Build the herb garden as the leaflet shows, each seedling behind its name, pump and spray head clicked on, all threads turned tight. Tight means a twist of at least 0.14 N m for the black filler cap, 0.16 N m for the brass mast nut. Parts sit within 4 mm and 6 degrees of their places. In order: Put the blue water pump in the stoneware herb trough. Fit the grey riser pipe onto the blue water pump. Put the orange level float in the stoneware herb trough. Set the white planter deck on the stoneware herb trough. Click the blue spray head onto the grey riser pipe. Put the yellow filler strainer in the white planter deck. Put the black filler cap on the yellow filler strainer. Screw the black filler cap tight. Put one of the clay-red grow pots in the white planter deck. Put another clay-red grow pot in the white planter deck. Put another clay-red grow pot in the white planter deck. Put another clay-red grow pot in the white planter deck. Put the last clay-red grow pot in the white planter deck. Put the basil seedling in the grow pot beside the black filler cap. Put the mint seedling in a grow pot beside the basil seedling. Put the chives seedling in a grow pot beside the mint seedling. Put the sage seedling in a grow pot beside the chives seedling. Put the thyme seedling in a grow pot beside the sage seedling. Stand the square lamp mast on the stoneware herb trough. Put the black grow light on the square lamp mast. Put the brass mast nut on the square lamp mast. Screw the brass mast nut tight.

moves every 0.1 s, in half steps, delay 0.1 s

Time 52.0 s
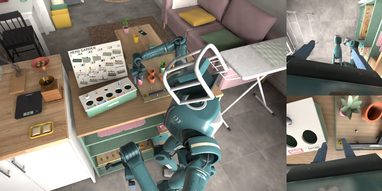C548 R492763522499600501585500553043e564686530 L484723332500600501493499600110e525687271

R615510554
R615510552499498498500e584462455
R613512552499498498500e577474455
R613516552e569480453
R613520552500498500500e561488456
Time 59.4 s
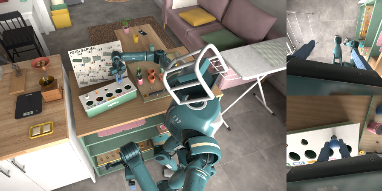C548 R450761522499600501583501556029e526712529 L484723332500600501493499600110e525687271

hold
hold
R500490500
R500472500
R511450501
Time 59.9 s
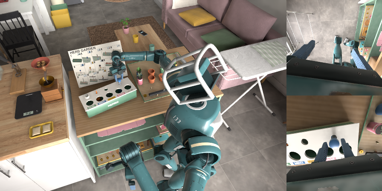C548 R450758522499600501583501556040e526712529 L484723332500600500493500600110e525687271

R528434503500496500500
R558440508500490500508
R589464512500486500500
R613490516499480498500
R623512521499476498500
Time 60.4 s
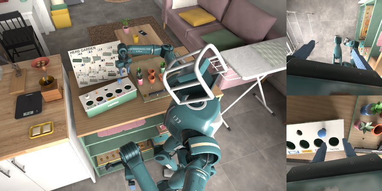C548 R468747525498600501577501564048e544698533 L484723332500600501493499600110e525687271

R625524527499474498500e625404483
R625526531499472498500e612424470
R622526536497470499500
R622528541497468499500
R619526544499468498500
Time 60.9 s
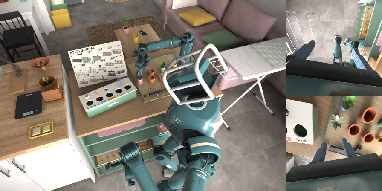C548 R501754535499600500557500582048e574678525 L484723332500600501493499600110e525687271

R618528549499468498500
R615528552500470500500e571492459
R612530557500472500500e564504464
R607534561500472500500e548514473
R607540565499474498500e539516478
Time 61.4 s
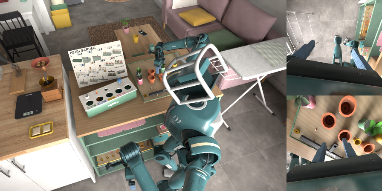C548 R532762550499600500532500595048e592676515 L484723332500600501493499600110e525687271

R597546562499478498500e528522488
R582552554500484500500e516530499
R558550541502488499500e510528503
R534542524
R512528511
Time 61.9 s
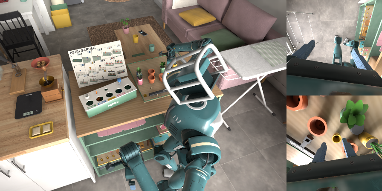C548 R551774562500600500519500598048e597682514 L484723332500600501493499600110e525687271

R503514503
R500502500500500500500
hold
hold
R501516502
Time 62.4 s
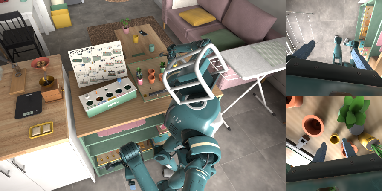C548 R551777563500600500519500598048e596684515 L484723332500600501493499600110e525687271

R501530502
R501536502
R500532500
R500520500
hold
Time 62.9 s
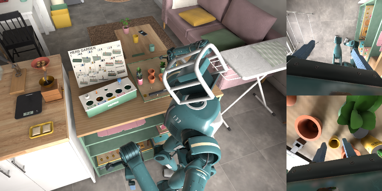C548 R552784563500600500519500598048e594687517 L484723332500600501493499600110e525687271

hold
R500500500500500500460
R500500500500500500460
R500500500500500500460
R500500500500500500467
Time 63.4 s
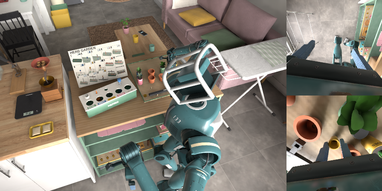C548 R552784563500600500519500598031e594687517 L484723332500600501493499600110e525687271

hold
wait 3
R499480498
R497456497
R487430487e514474480
R471414476500498500500
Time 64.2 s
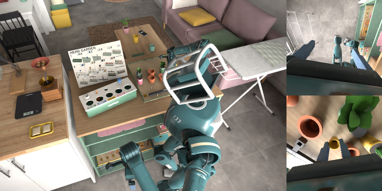C548 R551778562500600500519500598030e596683514 L484723332500600500493500600110e525687271

R448410459500496500500
R426418443500496500500
R411434431500494500500e484472501
R405450425498494501500
R400462424498494501500
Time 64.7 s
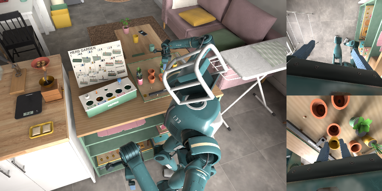C548 R534757548500600501515499599030e593674513 L484723331500600500493500600110e525687271

R398470423499492498500
R397478421500492500500e441506539
R397484421498492501500e437520545
R397488421498490501500e424528549
R396490419500490500500e409536550
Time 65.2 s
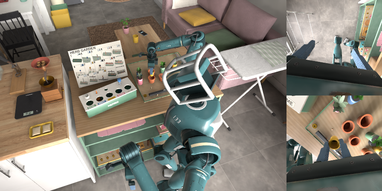C548 R506750527500600500508500600030e576676523 L484723332500600500493500600110e525687271

R397494421500490500500e400550547
R395496422500490500500e386570543
R395498422498492501500e376592534
R395498422499492503500
R397498421501490502500
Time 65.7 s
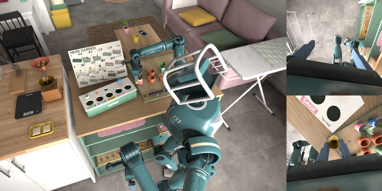C548 R478748505500600500500500600030e545697533 L484723332500600500493500600110e525687271

R397500421500490500500e351614471
R394500420500490500500e357586452
R393500416500490500500e369540443
R396502417500490500500e384502440
R394502418499490503500e396478438
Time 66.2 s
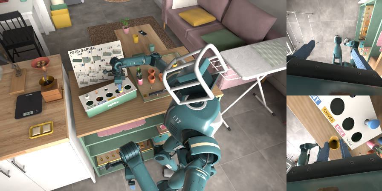C548 R453748485501600500492500600030e514715523 L484723332500600500493500600110e525687271

R396504417499492503500e405474431
R396506419499492503500e407476420
R394508420499492503500
R395510422499492503500
R403516427499494503500
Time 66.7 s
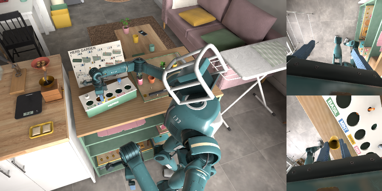C548 R423748460501600500484500599030e484709496 L484723332500600500493500600110e525687271

R417522435499494503500
R440524455
R464526474
R482518491
hold
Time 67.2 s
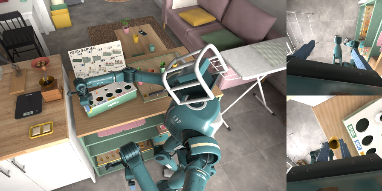C548 R407753447500600500480500598030e475708477 L484723331500600500493500600110e525687271

R498502501500500500500
hold
R500500500
B501500499
B507503491
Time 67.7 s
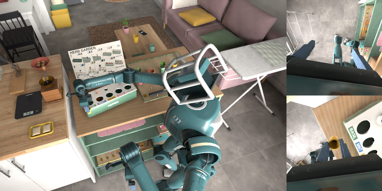C548 R406754447500600500480500598030e475708477 L484723332500600501493499600110e525687271

B518509476
B530515459
B541519446
B549522437
B552523432
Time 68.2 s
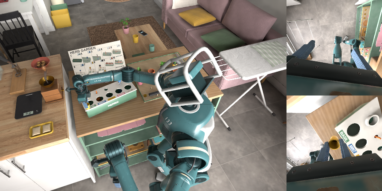C548 R400754461500600500494500600030e472708482 L462723336500600501507499600110e488687271

B551522432
B547520438
B540518448
B528513462
B516507478
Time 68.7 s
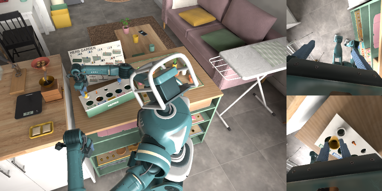C548 R393754484500600500515500599030e469708489 L427723349501600500528500596110e446687278

hold
hold
hold
hold
hold
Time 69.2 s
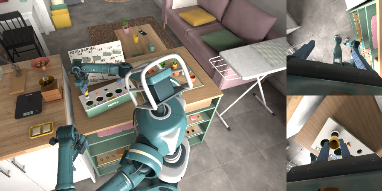C548 R393754488500600500519500598030e468708490 L422723352500600500531499595110e438687281

hold
hold
R497510503
R496520506
R496526506
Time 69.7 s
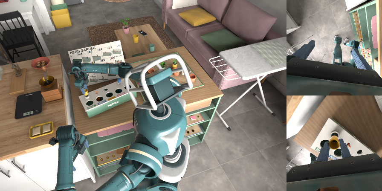C548 R393756489500600500519500598030e468709490 L422723352500600500531499595110e437687281

R497528503
R500532500
R500532500
R501530502
R501526502
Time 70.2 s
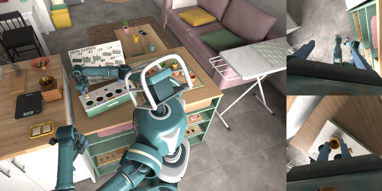C548 R393764489500600500518500598030e468713489 L422723352500600500531499595110e437687281

R500516500
hold
R500502500
hold
R501502502500500500513
hold
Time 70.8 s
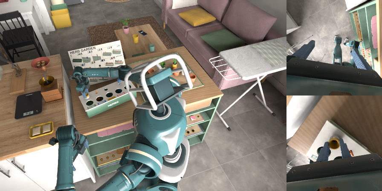C548 R392766489500600500518500598030e468713489 L422723352500600500531499595110e437687281

hold
hold
R499496498
R499480498
R504462501500502500514
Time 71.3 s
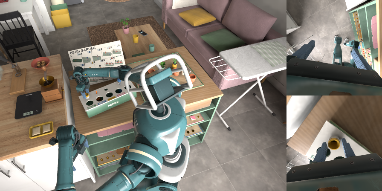C548 R393765489500600500518500598043e468713489 L422723352500600500531499595110e437687281

R524450515500508500500
R550448529500514500500
R579456545500526500500
R599468555500534500500
R609480560499542498500
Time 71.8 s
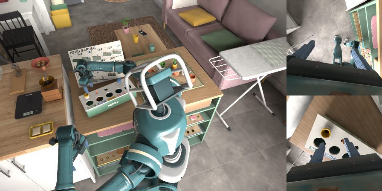C548 R405753497499600501533500594057e483710504 L422723352500600501531499595110e437687281

R612486561497546499500
R612492561497548499500
R614496562499552498500
R612498563499556496500
R612500563497558497500
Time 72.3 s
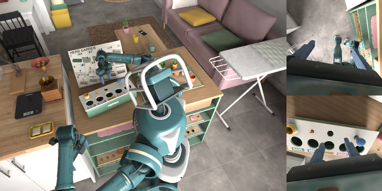C548 R435751514499600500570501571057e512710517 L422723352500600501531499595110e437687281

R612502563497558499500
R610502564499560498500
R610504562499562498500
R610506562497562499500
R610506562497560499500
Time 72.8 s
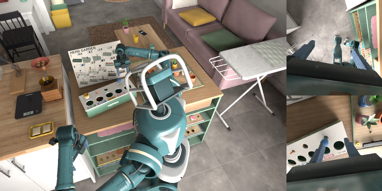C548 R464751531499600498597501522057e541705519 L422723352500600501531499595110e437687281

R610504564499560498500
R609504564500562500500
R609504564498562501500
R608506563497560499500
R609506564499558498500e552478472
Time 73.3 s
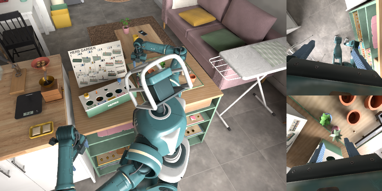C548 R494753549498600497594501466057e562695512 L422723352500600501531499595110e437687281

R608506563500556500500e544486474
R608504563498554501500
R609504564498552501500
R609506566500550500500
R609506564500546500500
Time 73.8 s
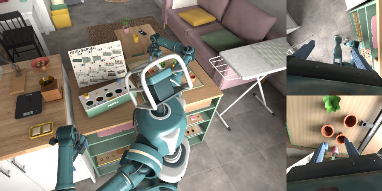C548 R523755567496600497565501424057e570692507 L422723352500600501531499595110e437687281

R606510563500542500500
R593528557500536500500
R576550548500528500500
R554572534499518498500
R530584519501508497500
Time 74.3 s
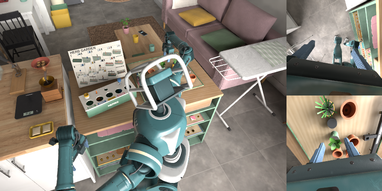C548 R548763582494600498535500406057e564696511 L422723352500600501531499595110e437687281

R511572509502504499500
R505548502
R503522501
R500506500
hold
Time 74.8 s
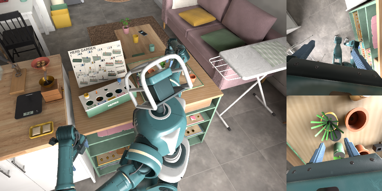C548 R551776584495600499533500406057e560699513 L422723352500600500531499595110e437687281

hold
R503514497
R506528494
R504538494501500497500
R501540497
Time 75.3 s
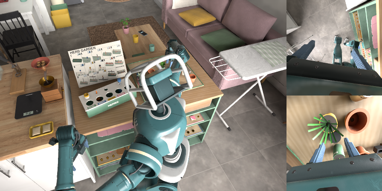C548 R552780583495600499533500406057e560700513 L422723352500600500531499595110e437687281

R500538500500502500500
R501532502
R500520500
hold
hold
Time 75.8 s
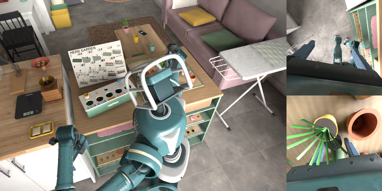C548 R552788583496600499532500405057e556702515 L422723352500600500531499595110e437687281

R500498500500500500479
R500500500
hold
hold
hold
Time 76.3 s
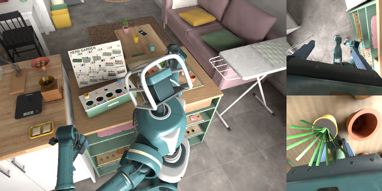C548 R552788583496600499532500405043e556702515 L422723352500600500531499595110e437687281

hold
R500482500
R500458500
R500428500e538480483
R497404499500498500500
R494386496
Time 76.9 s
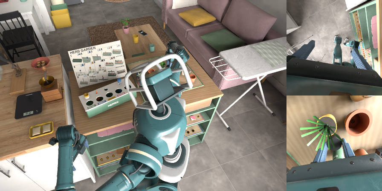C548 R552776583496600499532501405042e563698511 L422723352500600500531500595110e437687281

R486380490500494500500
R460388476500484500500
R433406459498474501500
R412428447497464499500e516484486
R400448441497454499500e506492494
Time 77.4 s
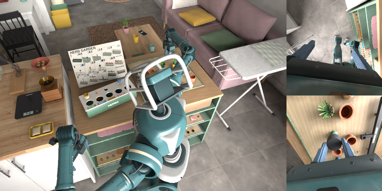C548 R544750578496600499543501410042e570691507 L422723352500600500531500595110e437687281

R392466437498448501500e498500501
R389478434498444501500
R386486433498438501500
R388492432498434501500
R389498434498432501500
